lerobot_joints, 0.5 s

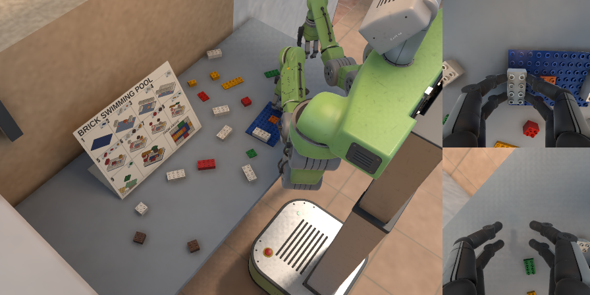R joints 38 19 29 66 62 -151 -116, 473 -503 70, 0 0 -100, -77 63 0, 45, tips 18 -31 147, 18 30 147, -18 31 147, -18 -31 147. L joints -53 10 59 28 41 -120 10, 387 -209 38, 0 0 -100, -11 99 0, 26, tips 18 21 146, 18 -21 146, -18 -21 146, -18 21 146. Torso joints 653. Base. Camera -89 746 1249, 36 -43 -82, -77 -64 0
{"right_j1.pos": 37.8, "right_j2.pos": 18.5, "right_j3.pos": 29.0, "right_j4.pos": 66.3, "right_j5.pos": 62.4, "right_j6.pos": -150.9, "right_j7.pos": -115.9, "right_grip.pos": 36, "right_thumb_x.pos": 18.4, "right_thumb_y.pos": -30.5, "right_thumb_z.pos": 146.6, "right_index_x.pos": 18.4, "right_index_y.pos": 30.4, "right_index_z.pos": 146.7, "right_middle_x.pos": -18.4, "right_middle_y.pos": 30.7, "right_middle_z.pos": 146.9, "right_ring_x.pos": -18.4, "right_ring_y.pos": -30.7, "right_ring_z.pos": 146.9, "left_j1.pos": -53.1, "left_j2.pos": 10.1, "left_j3.pos": 59.2, "left_j4.pos": 28.0, "left_j5.pos": 40.7, "left_j6.pos": -120.1, "left_j7.pos": 10.3, "left_grip.pos": 21, "left_thumb_x.pos": 18.2, "left_thumb_y.pos": 21.2, "left_thumb_z.pos": 146.1, "left_index_x.pos": 18.4, "left_index_y.pos": -20.7, "left_index_z.pos": 146.1, "left_middle_x.pos": -18.4, "left_middle_y.pos": -21.2, "left_middle_z.pos": 145.6, "left_ring_x.pos": -18.4, "left_ring_y.pos": 20.9, "left_ring_z.pos": 145.9, "t1.pos": 652.6, "forward.pos": 0.0, "left.pos": 0.0, "turn_left.pos": 0.0}

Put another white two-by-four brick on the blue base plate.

{"right_j1.pos": 37.8, "right_j2.pos": 18.5, "right_j3.pos": 29.0, "right_j4.pos": 66.3, "right_j5.pos": 62.4, "right_j6.pos": -150.9, "right_j7.pos": -115.9, "right_grip.pos": 36, "right_thumb_x.pos": 18.4, "right_thumb_y.pos": -30.5, "right_thumb_z.pos": 146.2, "right_index_x.pos": 18.4, "right_index_y.pos": 30.5, "right_index_z.pos": 146.7, "right_middle_x.pos": -18.4, "right_middle_y.pos": 30.8, "right_middle_z.pos": 146.9, "right_ring_x.pos": -18.4, "right_ring_y.pos": -30.8, "right_ring_z.pos": 146.8, "left_j1.pos": -53.1, "left_j2.pos": 10.6, "left_j3.pos": 58.0, "left_j4.pos": 27.9, "left_j5.pos": 40.0, "left_j6.pos": -118.8, "left_j7.pos": 10.1, "left_grip.pos": 8, "left_thumb_x.pos": 18.2, "left_thumb_y.pos": -2.3, "left_thumb_z.pos": 135.5, "left_index_x.pos": 18.4, "left_index_y.pos": 12.8, "left_index_z.pos": 129.0, "left_middle_x.pos": -18.4, "left_middle_y.pos": 11.8, "left_middle_z.pos": 129.6, "left_ring_x.pos": -18.4, "left_ring_y.pos": -11.7, "left_ring_z.pos": 129.4, "t1.pos": 652.6, "forward.pos": -0.1, "left.pos": 0.1, "turn_left.pos": 0.0}
